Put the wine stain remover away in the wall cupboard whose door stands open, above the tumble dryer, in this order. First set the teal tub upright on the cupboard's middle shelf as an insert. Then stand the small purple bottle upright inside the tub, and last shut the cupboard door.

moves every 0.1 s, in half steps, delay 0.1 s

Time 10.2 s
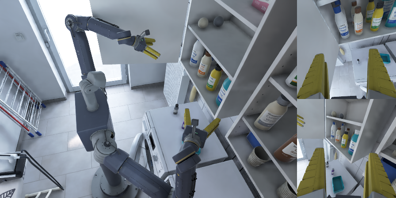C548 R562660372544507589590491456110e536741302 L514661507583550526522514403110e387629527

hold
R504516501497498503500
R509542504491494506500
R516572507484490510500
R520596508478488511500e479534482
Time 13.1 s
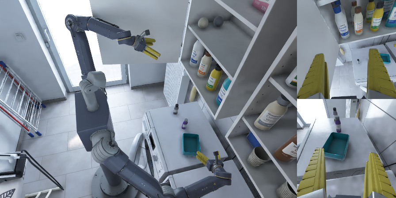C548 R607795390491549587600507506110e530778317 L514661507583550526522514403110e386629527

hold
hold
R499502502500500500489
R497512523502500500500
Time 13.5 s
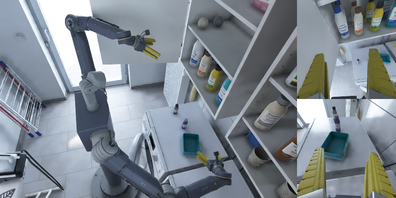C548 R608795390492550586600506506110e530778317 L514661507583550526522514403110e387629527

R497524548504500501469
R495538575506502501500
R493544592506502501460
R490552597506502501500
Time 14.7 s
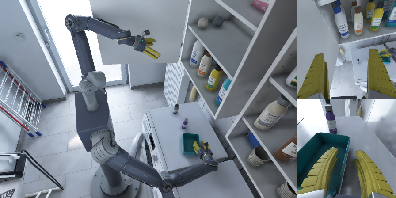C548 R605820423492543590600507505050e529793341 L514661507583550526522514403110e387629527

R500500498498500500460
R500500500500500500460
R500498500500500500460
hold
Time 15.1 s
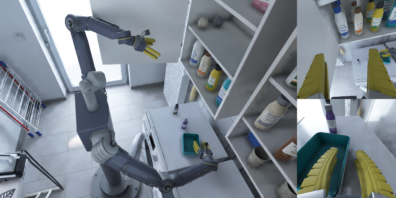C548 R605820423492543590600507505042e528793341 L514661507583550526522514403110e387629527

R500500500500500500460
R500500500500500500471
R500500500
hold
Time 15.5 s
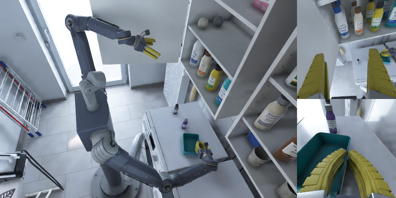C548 R605820423492543590600507505003e528793340 L514661507583550526522514403110e387629527

hold
hold
R500496500
R501476494
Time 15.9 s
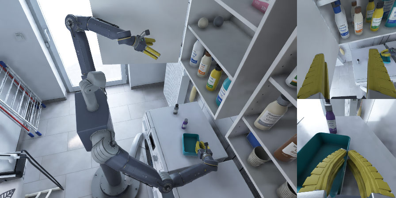C548 R605820423493543590600506505002e528793340 L514661507583550526522514403110e387629527

R502450489
R502426483
R502418481e509480475
R502422481
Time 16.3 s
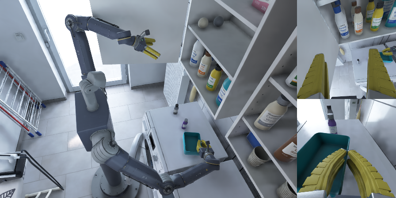C548 R605807420493544590600506505002e530789336 L514661507583550526522514403110e387629527

R501438485
R500464492
hold
R500498500
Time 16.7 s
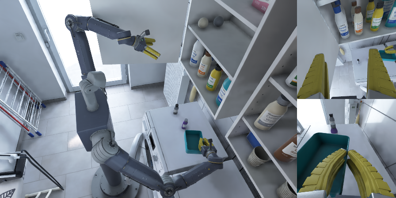C548 R606799418493544590600506505002e531787333 L514661507583550526522514403110e387629527

hold
R498496500
R487478499500502502500
R475454498500504502500
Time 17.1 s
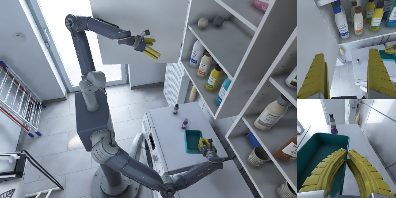C548 R605797418493543590600507505002e530787332 L514661507583550526522514403110e386629527

R461426499498508500500
R451410501498508500500e482508469
R447400500500510500500
R449398500500510502500
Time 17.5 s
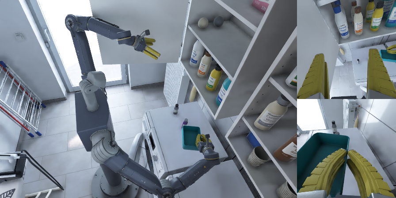C548 R595780418499545590600507498002e527788326 L514661507583550526522514403110e387629527

R453394501500512502500
R455394502500512500500e507484488
R456394504500512500500e511480495
R458392504500514500500e518472498
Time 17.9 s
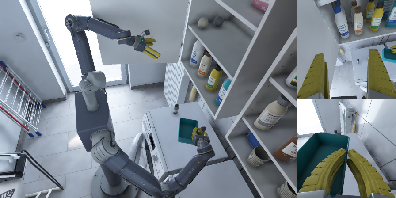C548 R586759418507545589599506489002e528785323 L514661507583550526522514403110e387629527

R462392503500516502500e524464498
R464390502500518500500e530456503
R468390503500518500500e535448508
R470390505500520500500e539438509
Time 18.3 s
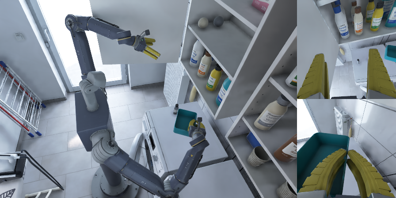C548 R578737419519545587597506476002e534776323 L514661507583550526522514403110e387629527

R472388504500520500500e542428513
R474386504500522500500e542420515
R477386506500522500500e543410519
R479386507500524500500
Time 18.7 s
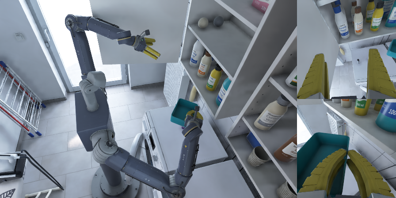C548 R573714420532546583592506461002e543759326 L514661507583550526522514403110e387629527

R483386506500524500500
R485386506502526500500
R487386505502526500500e526380525
R485384508502526500500e516366517
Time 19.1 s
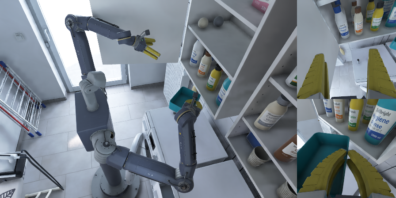C548 R570690421547546576583505445002e550736330 L514661507583550526522514403110e387629527

R485384508500526500500e505354505
R485386506500528500500e490344494
R487386505500528500500e480344494
R487384505501526498500e469348499
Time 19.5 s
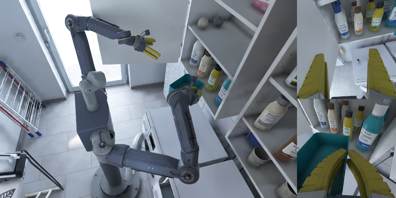C548 R567667423561546565571505430002e549704330 L514661507583550526522514403110e387629527

R489384505501526498500e460350503
R489384507501528498500e448354508
R494384508501530498500e443358518
R496386511501530498500e434364524
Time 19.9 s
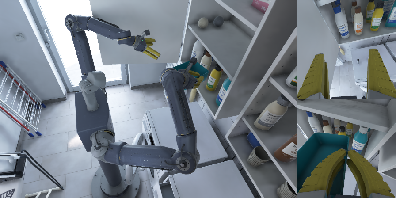C548 R565644424573545551556504417002e539674332 L514661507583550526522514403110e387629527

R503388512501532498500e427370530
R507392511503530497500e427384538
R509412510503526495500
R509436510501520496500
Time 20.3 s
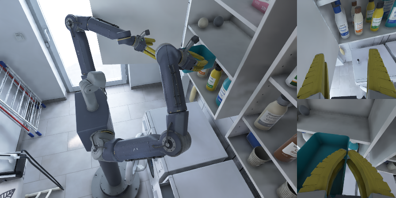C548 R566622426583544535537505407002e525651339 L514661507583550526522514403110e387629527

R508468506e474468521
R503488503501504498500
hold
hold
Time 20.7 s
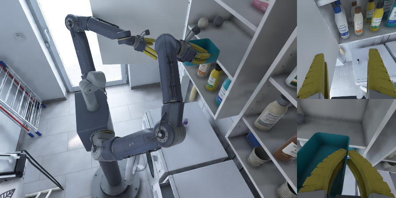C548 R567618427585542531532505405002e521647341 L514661507583550526522514403110e387629527

hold
hold
R526502506
R553506514e510506516
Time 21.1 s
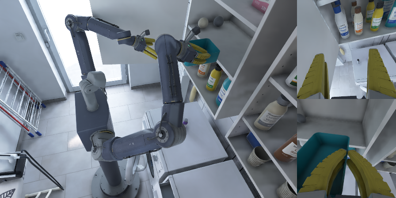C548 R569618427585542531533504406002e522647342 L514661507583550526522514403110e387629527

R579510520e512508524
R585506521500502500500
R591506522
R594508523
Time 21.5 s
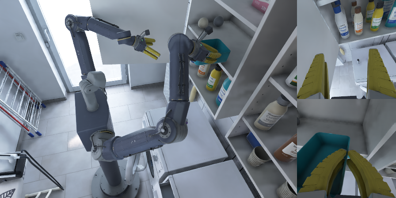C548 R586620431585544530532504405002e525649348 L514661507583550526522514403110e387629527

R592510524
R588508522
R584506523500500498500
R579504522
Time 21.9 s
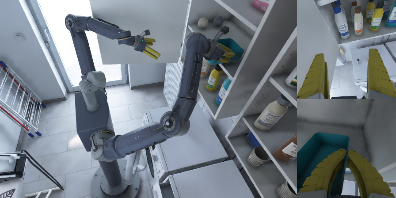C548 R604622436585544530532504405002e529653358 L514661507583550526522514403110e387629527

R573504520
R570504516
R561506516
R553510514
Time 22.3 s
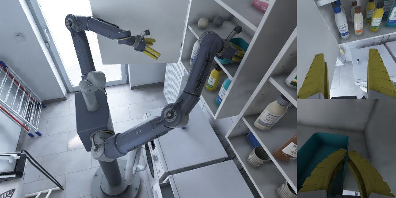C548 R618623439585544530532504405002e530655370 L514661507583550526522514403110e387629527

R535516510
R517518504
R504512501
hold
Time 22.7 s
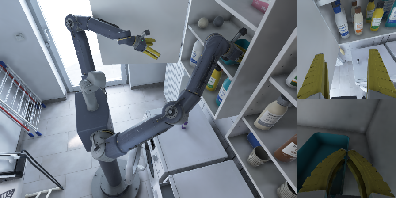C548 R623626441585543530531504405002e532657372 L514661507583550526522514403110e387629527

hold
R500500500500502500540
R500500500500502500540
R500500500500500500540
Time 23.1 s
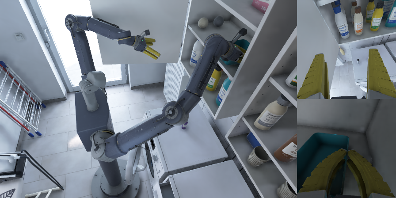C548 R623626441585543529531503405002e532657373 L514661507583550526522514403110e387629527

R500500500500500500540
R500500500500500500540
R500500500500500500531
R500500500
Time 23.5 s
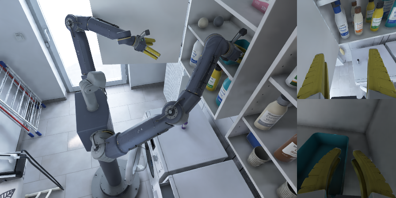C548 R623626441585543529531503405046e532657373 L514661507583550526522514403110e387629527

hold
R498498500
R483486498503500495500
R467472491504500491500
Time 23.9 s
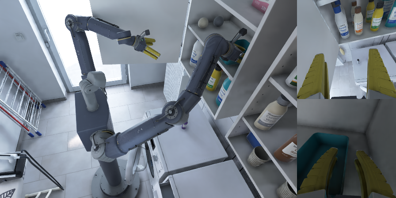C548 R622625441586542530531503405050e532657372 L514661507583550526522514403110e387629527

R456458486505500486500
R450452487505500486500
R441448487504500489500e481472455
R432450483504500491500
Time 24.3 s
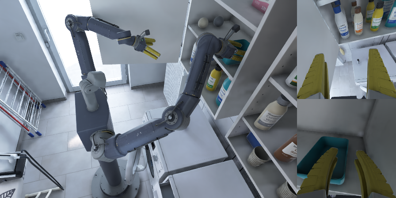C548 R612616438589533530531504405050e530654362 L514661507583550526522514403110e387629527

R417460479503498493500
R406478475501498496507
R395498473498498500500
R395522473497496507519
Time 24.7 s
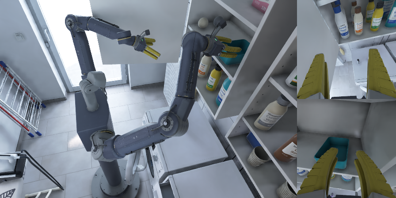C548 R593611433590529532532503405055e525649350 L514661507583550526522514403110e387629527

R418558482493490514500
R444590489489484521512
R464612496487482524500
R473616500489480521507
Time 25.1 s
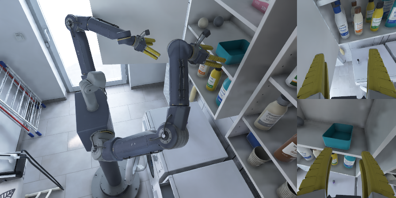C548 R580626430584540537540502408080e526652338 L514661507583550526522514403110e386629527

R478618503488478517500
R481618505489478515505
R481620507491478512500
R483618506494476510503
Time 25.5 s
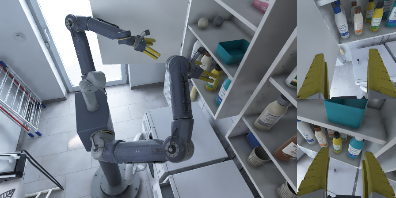C548 R575650431573551545553500415092e533664330 L514661507583550526522514403110e387629527

R485616506496476507500
R485618508496476507500
R484618510497476505500
R486618510499476504505
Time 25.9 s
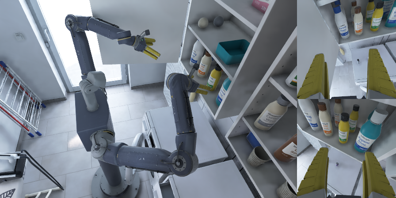C548 R571674433563554555566499425095e539681323 L514661507583550526522514403110e387629527

R487616507499476502500
R486616510499476502500
R486614510499478502500
R488616509499478502504
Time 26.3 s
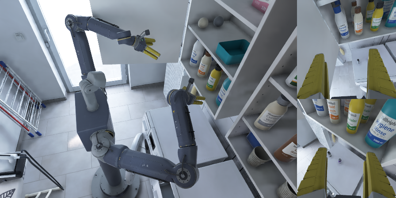C548 R569698435553556564577500437101e543699317 L514661507583550526522514403110e386629527

R490616509500480500500
R492616510500482500500
R494616510500482500500
R496616509500484500503
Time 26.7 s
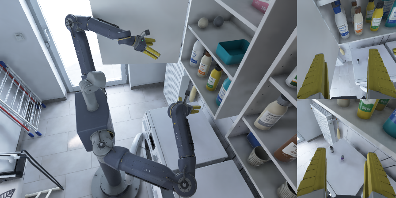C548 R567721437544556571585500448105e544716313 L514661507583550526522514403110e386629527

R500616508502486500500
R500616510502486500500
R502616510504488499500
R506616509504490499500e485576487
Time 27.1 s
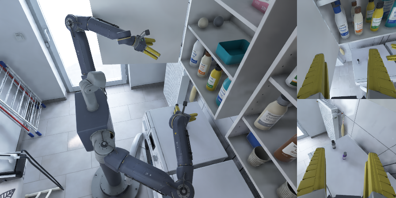C548 R567745439537554575590500456108e542734310 L514661507583550526522514403110e386629527

R508616508504492499500e483572490
R509614510504494499500e482572494
R511614510505496497500e481576498
R513614511505496497500
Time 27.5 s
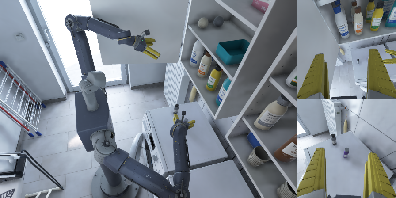C548 R569769441534552579592500460108e539749309 L514661507583550526522514403110e386629527

R515612511505498497500
R517608510506500499500
R514586507506500499500
R510562506
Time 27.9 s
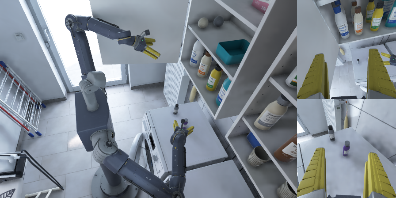C548 R572790443533548581592500462108e535764310 L514661507583550526522514403110e386629527

R507532503501500498500
R502512501e498504500
Re501496498
hold
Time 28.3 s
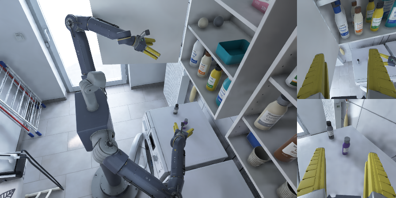C548 R573794443534547582592500462108e534766311 L514661507583550526522514403110e387629527

R500502502502500500495
R507514513506500499500
R513530528510500498484
R519546545513500495500
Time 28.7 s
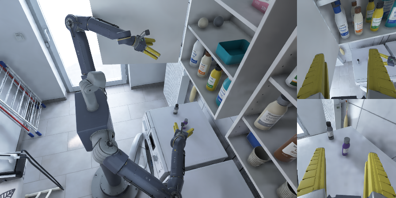C548 R574797446534544583593500462107e533770313 L514661507583550526522514403110e387629527

R524554556517502492475
R524554560517502492500
R526548560513500495488e476576563
R525538556509500496500e486556561
